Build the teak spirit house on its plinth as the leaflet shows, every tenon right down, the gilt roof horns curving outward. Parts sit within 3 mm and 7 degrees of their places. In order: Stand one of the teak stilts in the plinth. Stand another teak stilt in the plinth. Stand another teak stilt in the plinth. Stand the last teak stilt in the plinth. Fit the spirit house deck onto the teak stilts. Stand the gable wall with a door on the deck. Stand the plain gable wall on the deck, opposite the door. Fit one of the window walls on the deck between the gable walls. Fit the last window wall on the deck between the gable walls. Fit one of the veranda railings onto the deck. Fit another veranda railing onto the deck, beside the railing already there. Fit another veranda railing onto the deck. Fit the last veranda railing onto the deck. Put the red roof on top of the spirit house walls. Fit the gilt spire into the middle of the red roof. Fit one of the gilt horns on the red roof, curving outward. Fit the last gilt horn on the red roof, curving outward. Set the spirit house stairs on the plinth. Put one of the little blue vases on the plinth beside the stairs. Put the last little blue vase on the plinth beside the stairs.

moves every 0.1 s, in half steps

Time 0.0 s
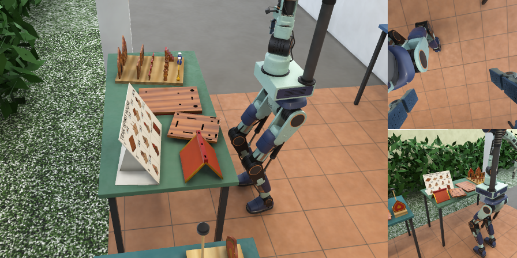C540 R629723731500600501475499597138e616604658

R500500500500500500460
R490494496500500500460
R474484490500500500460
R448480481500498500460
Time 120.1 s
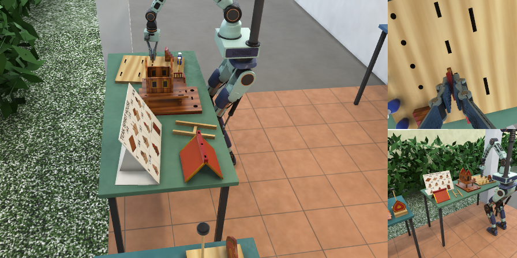C540 R442772753498600500400498500006e497632753

R553436413
R558444413
R562448411
R565450408498498499500
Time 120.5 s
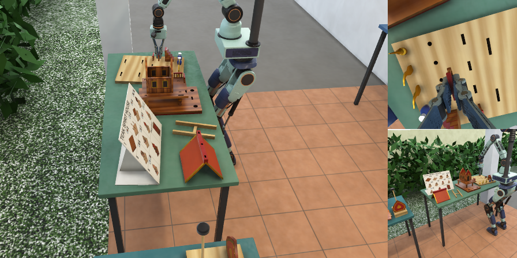C540 R455758734498600501400498500006e511621744

R565454408498496499500
R566460407500496497500
R568464405500496497500e555478468
R567466402498494499500
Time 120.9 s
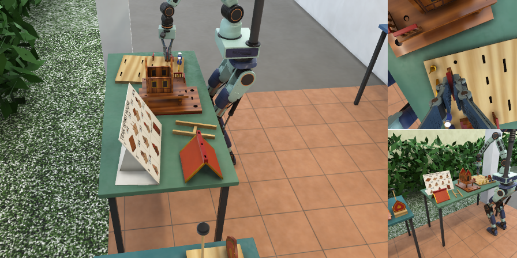C540 R469749713499600500400499497006e525614737

R566470401498494499500
R563478401501496498500
R560484398500496500500
R558490394498494499500
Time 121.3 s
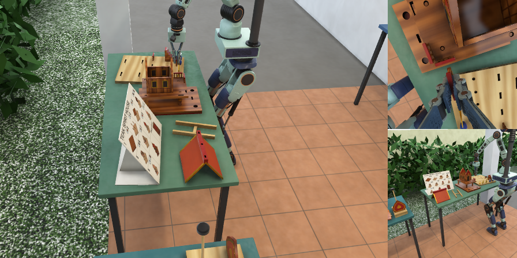C540 R484744690499600501400499493006e533612731

R553496392498494499500
R546508391498496499500
R541520387498496499500
R533536393498496499500
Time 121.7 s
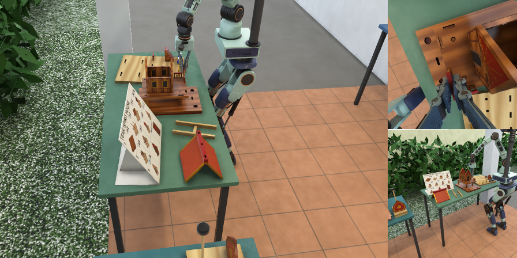C540 R495745666500600501401500489006e532617720

R520550405499496502500
R508554430
R500550460
R498534487
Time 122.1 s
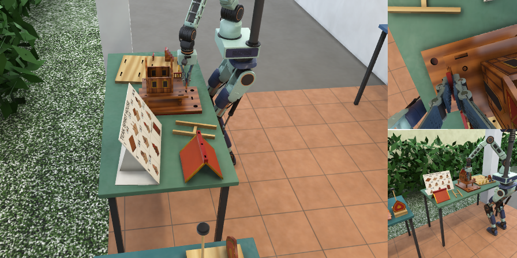C540 R498756650499600501401499488006e529626707

R497514497
hold
hold
R502500501
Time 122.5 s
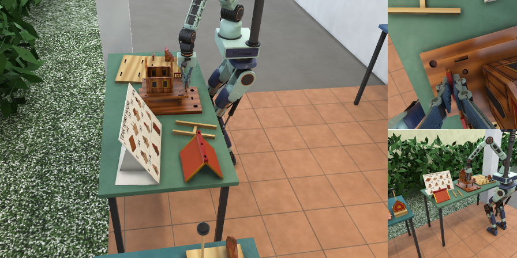C540 R498758650499600500401499488006e528627706

R502504501
R502510501
R502512501500500497500
R500512500e501506493
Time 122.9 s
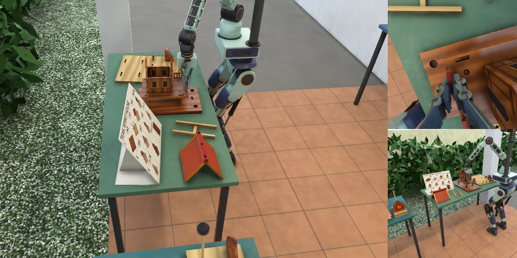C540 R498759650500600500401500488006e527628705

R500510500e502504491
R501510498e500504494
R500512500
R500512500
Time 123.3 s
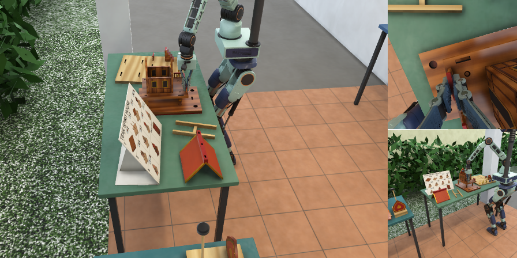C540 R498762650500600500401500488006e527629704

R500510500
R500510500
R500510500
hold
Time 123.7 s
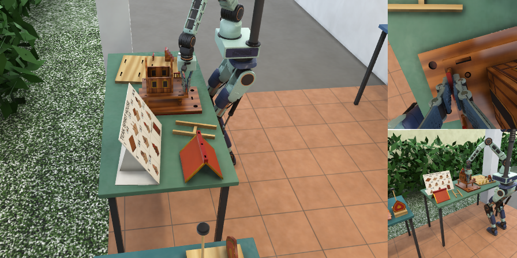C540 R498764650500600500401500488006e527630703

hold
R498500499
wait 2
R500502500
R500502500500500500520
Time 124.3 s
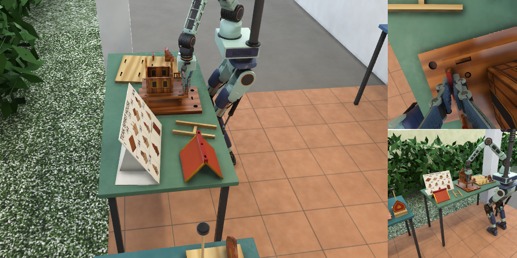C540 R498764650500600500401500488006e527630703

hold
hold
hold
R500498500
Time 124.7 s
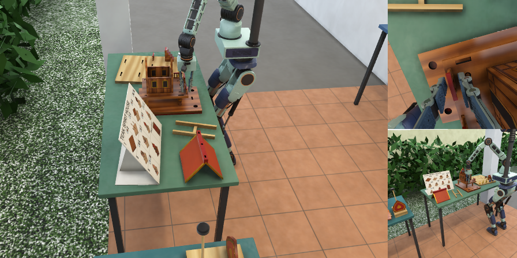C540 R498764650501600500401501488026e526630703

R500490500
R500478500
R500456503
R501432508
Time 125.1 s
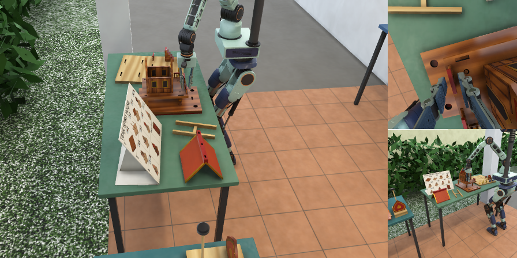C540 R498757650500600500401500488026e528627705

R495424536
R489430573
R481450600500500500500
R473470615
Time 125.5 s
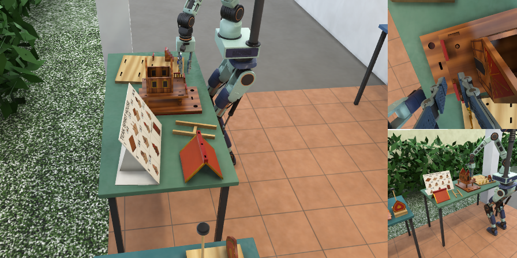C540 R495744664500600499401500487026e533617720

R466492617
R459502616
R453508613
R452512612
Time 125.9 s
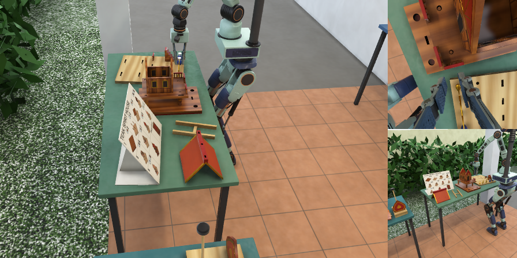C540 R485744693500600499401500487026e533612733

R449516612
R446518610500502500500
R443520607502512501500
R442522606503522503500
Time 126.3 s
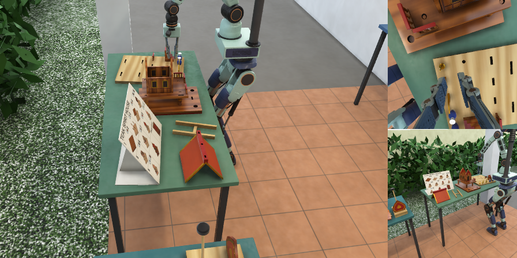C540 R473748718500600499400500493026e528612740

R440522604502518501500e464514516
R439524606502508501500e457518521
R439524606
R439526606
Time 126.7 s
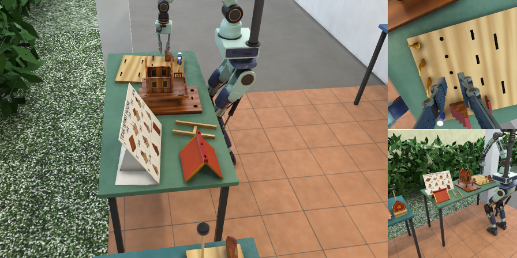C540 R459753741499600500400499499026e519616746

R440526604
R441528603
R443532604
R444536603
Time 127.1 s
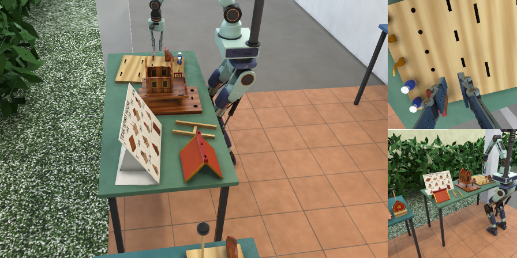C540 R448759762499600500400499499026e507623757

R449546597
R460554585
R475554558
R486548531
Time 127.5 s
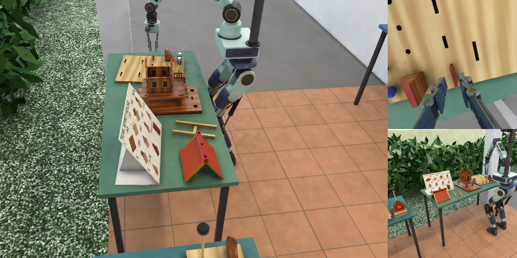C540 R439770780500600500400500499026e496634767

R495530509
hold
hold
hold
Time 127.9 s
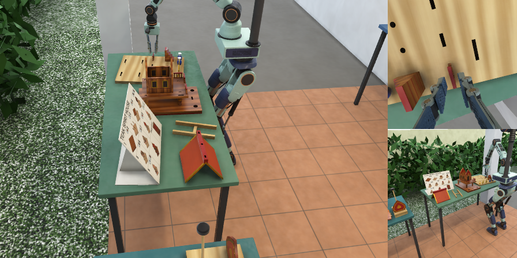C540 R439774781499600500400499499026e494637768

R500512500
R499526502
R499536502e480524498
R500540500
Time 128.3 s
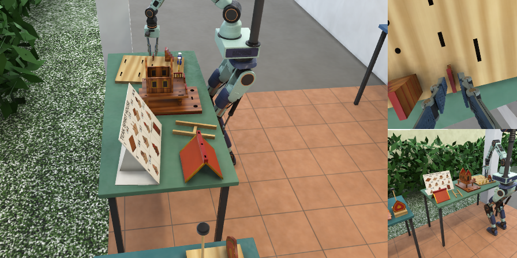C540 R439780782499600501400499499026e492640768

R500536500
R500528500500502500500
R500516500
hold
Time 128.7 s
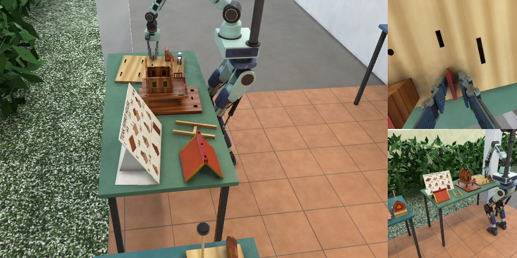C540 R439785782499600501400499500026e489644768

hold
hold
R500500500500500500474
hold
hold
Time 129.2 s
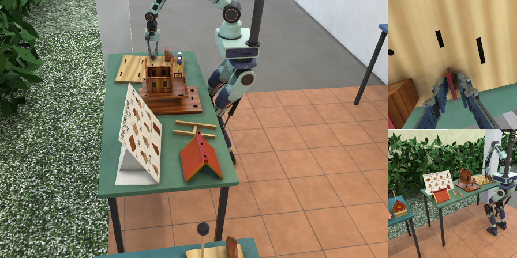C540 R439785782499600501400499500017e489644768

hold
hold
hold
hold
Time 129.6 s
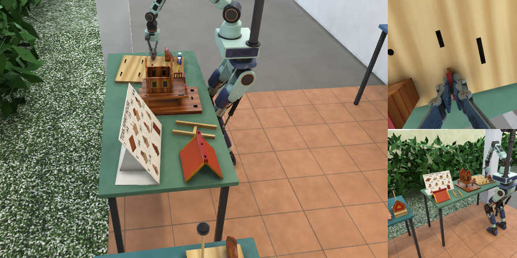C540 R439785782499600501400499500006e489644768

hold
R500494500
R500482500
R501468496
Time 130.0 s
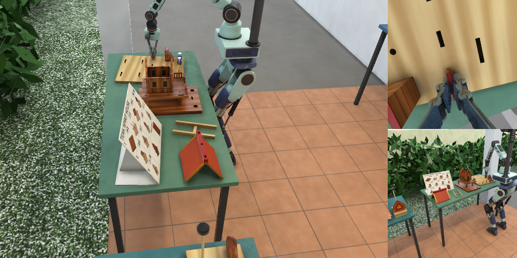C540 R439782782499600501400499500006e490643768

R502458489
R512448468500494500500
R529438440498488499500
R542436419498482499500
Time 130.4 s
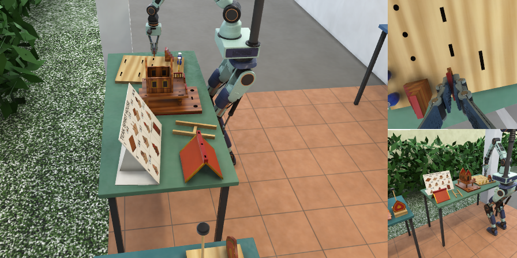C540 R443770772499600500400499494006e497633764

R554442409501474498500
R561452404501466498500
R563458404500460497500
R565462402498456499500
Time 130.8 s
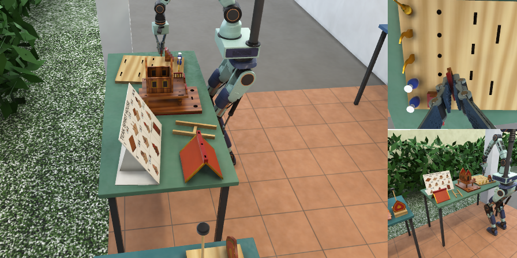C540 R456759751498600501406499467006e509621755

R566466401498454499500e554464465
R564468400500456497500
R562472400500458497500
R561474397498456499500
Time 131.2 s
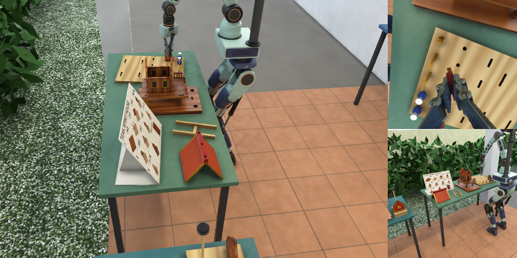C540 R470753728499600501422499438006e521614747

R558476394498456499500
R554476393498456499500
R551478388498456499500
R547482389500458497500
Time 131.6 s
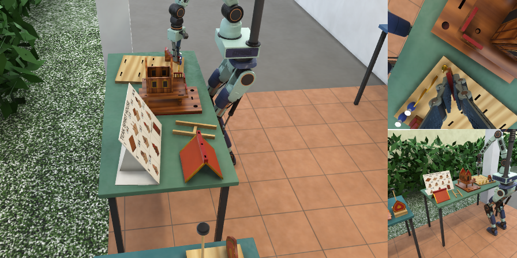C540 R483747704499600500447500415006e528612742

R541484384498456499500
R535486382498456499500
R531486380498456499500
R525492381498456499500e484522449
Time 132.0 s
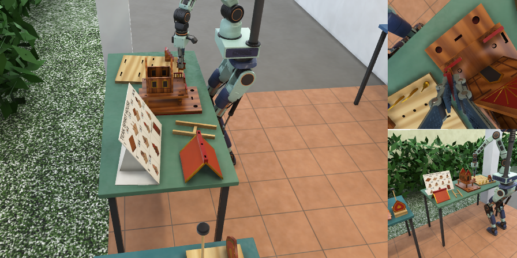C540 R490744678500600500478500402006e527614733

R519496378498456499500
R512500375498460499500
R504508378497466500500
R497524388499474502500
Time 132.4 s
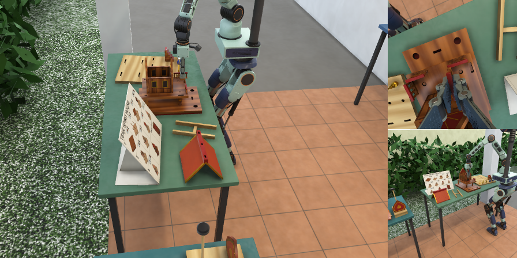C540 R493745651500600501507501400006e520623719

R491546404499484502500
R491558431497492500500
R494554471
R497536497
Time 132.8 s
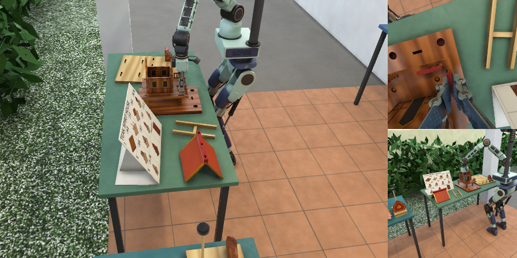C540 R491756639500600500513500401006e515635707

R497518503
hold
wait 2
R500500503
R500504506
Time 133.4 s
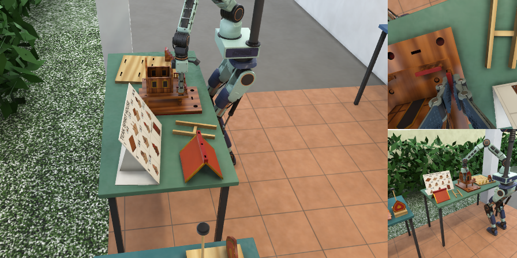C540 R491758639500600500512500401006e514636706

R499508507
R498508509
R498510506
R499510502
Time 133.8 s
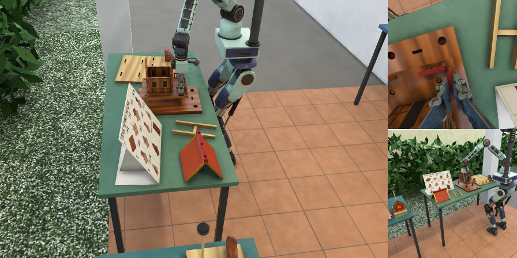C540 R491760641500600500512500401006e514636707

R500512500
R500510500
R500510500
R500512500
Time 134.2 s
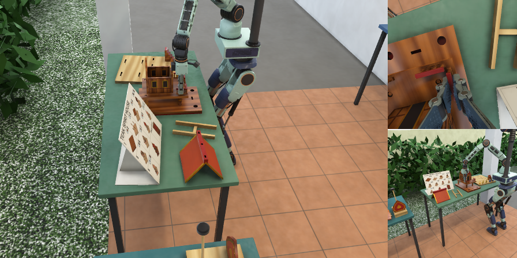C540 R491762641500600500512500401006e513637706

R500512500
R500510500
R500506500
hold
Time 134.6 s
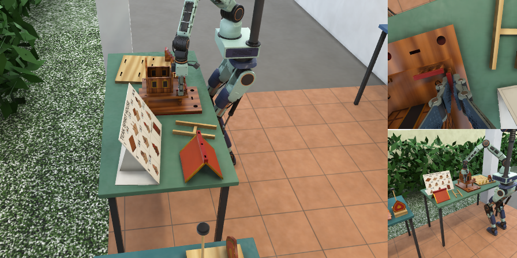C540 R491763641500600499512499401006e513638705

hold
R500500500500500500500
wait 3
R500500500500500500532
hold
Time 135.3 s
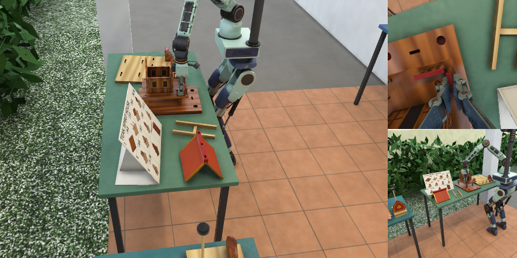C540 R491763641499600499512499401006e513638705

hold
hold
hold
hold
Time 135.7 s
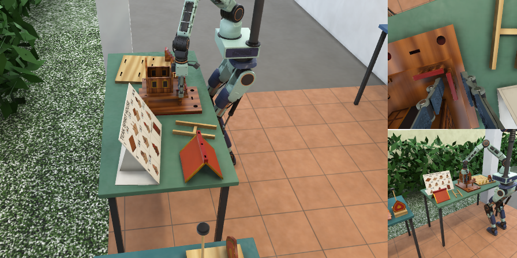C540 R491763641499600499512499401038e513638705

R500496500
R500488500
R500470500
R498446499
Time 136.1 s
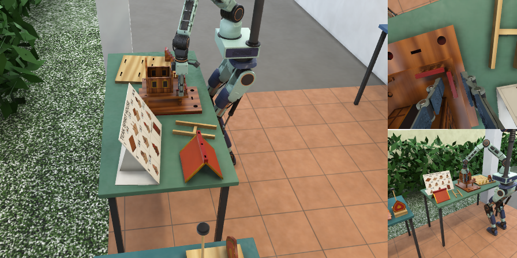C540 R491760641499600499512499401038e514636706

R497424495500508497500
R493414483500528494500
R487416472501546493500
R484428464501554493500
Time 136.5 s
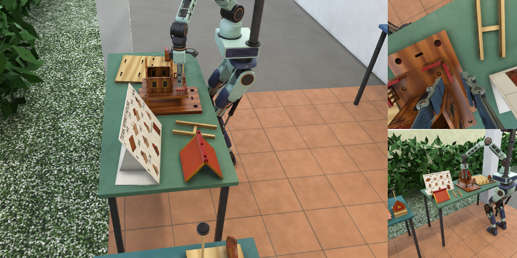C540 R490745638502600499498499400038e516631710

R482440460499558492500
R477448456499558492500
R476452452498556493500
R477458448495556493500
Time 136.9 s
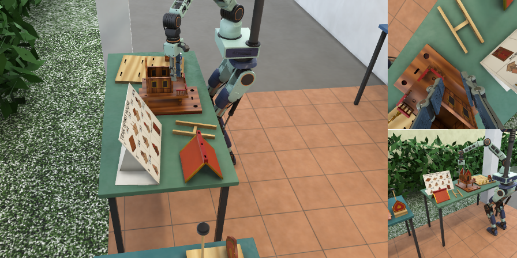C540 R485730628508600496451500413038e516634706

R474462445495558493500
R469468441495558493500
R469478438494556495500
R469486435493556496500
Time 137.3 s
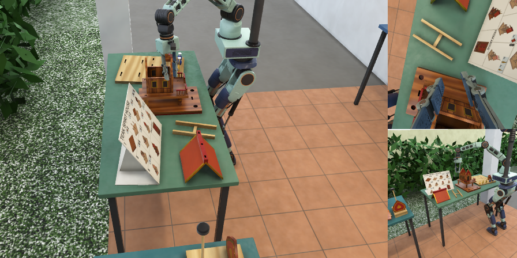C540 R479723617510599489422501438038e515642699

R468502437493556499500
R471526440493554499500
R476544452493544499500
R487550472494526500500
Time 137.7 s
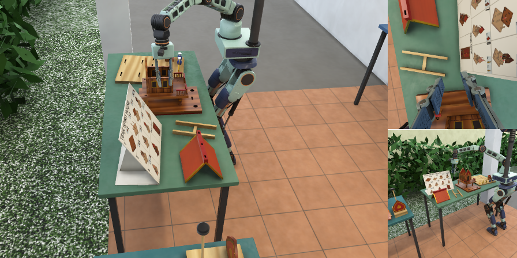C540 R473726604506598482403501474038e514653691

R494540489497512500500
R498520496
hold
hold
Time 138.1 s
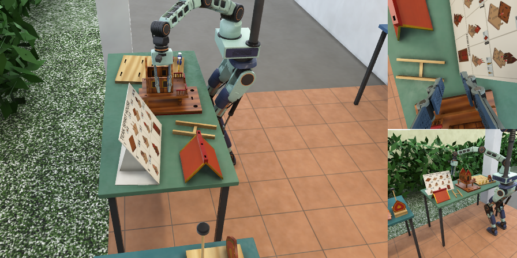C540 R471733601505598479401501483038e514655690

hold
hold
B499503500
B496507500
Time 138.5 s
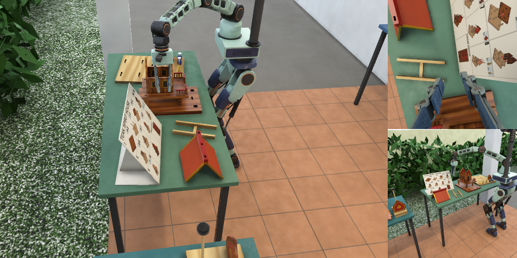C540 R472733601504598479402501483038e514655690

B494512500
B492516500
B491519500
B489522500
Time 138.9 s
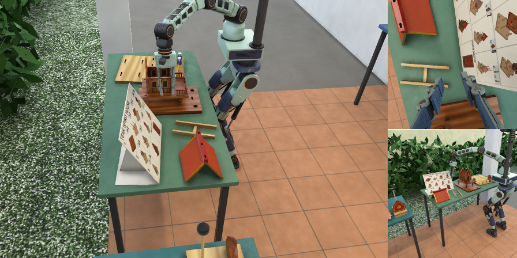C540 R476733595504598479402501482038e518654684

B487526500
B486529500
B485531500
B484533499
